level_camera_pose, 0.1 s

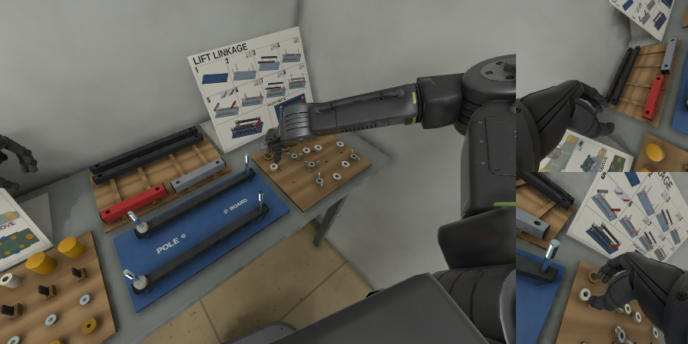R 47 468 460, -1 100 -1, -29 1 96, 33, tips 13 17 105, 20 62 105, 5 62 105, -8 33 55, -18 33 50. L -431 317 257, 0 100 0, 2 0 -100, 27, tips 12 -19 105, 20 -59 105, 6 -59 106, -8 -34 55, -17 -32 50. Base. Head -20 50. Camera 541, 0 77 64, 100 0 0
R512617365499600499471501596033t500500500i500500500m500500500r500500500l500500500 L392579314500600500502500400027t500500500i500500500m500500500r500500500l500500500 B500500500 E500500

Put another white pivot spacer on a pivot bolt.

R512623366499600500473500596033t500499500l500500499 Lm500501500r500500499
